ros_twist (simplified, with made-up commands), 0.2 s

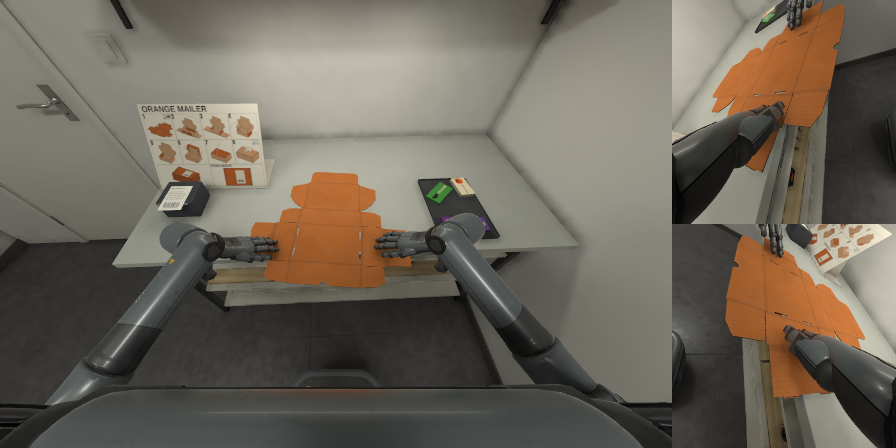R 461 -219 825, -8 -12 -99, 60 79 -14, 30, tips 58 103 74, 33 143 96, 6 155 99, -22 143 97. L 445 272 823, -9 11 -99, -68 72 14, 30, tips 58 -103 74, 33 -143 96, 6 -157 97, -22 -143 98. Base. Head 0 52. Camera 124 0 1444, 62 0 -79, 0 -100 0

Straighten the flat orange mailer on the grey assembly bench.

right_twist: {linear: {x: 0.010, y: -0.010, z: 0.002}, angular: {x: 0.00, y: 0.01, z: 0.10}}
right_gripper: {position: 0.014}
right_thumb: {thumb_x: 0.000, thumb_y: 0.000, thumb_z: 0.000}
right_index: {index_x: 0.000, index_y: 0.000, index_z: 0.000}
right_middle: {middle_x: 0.000, middle_y: -0.007, middle_z: 0.007}
right_ring: {ring_x: 0.000, ring_y: 0.000, ring_z: 0.000}
left_twist: {linear: {x: -0.047, y: -0.013, z: 0.001}, angular: {x: 0.00, y: -0.02, z: 0.08}}
left_gripper: {position: 0.015}
left_thumb: {thumb_x: 0.000, thumb_y: 0.000, thumb_z: 0.000}
left_index: {index_x: 0.000, index_y: 0.000, index_z: 0.000}
left_middle: {middle_x: 0.000, middle_y: 0.008, middle_z: 0.004}
left_ring: {ring_x: 0.000, ring_y: 0.000, ring_z: 0.000}
cmd_vel: {linear: {x: 0.000, y: 0.000}, angular: {z: 0.00}}
head: {pan: 0.00, tilt: 0.00}
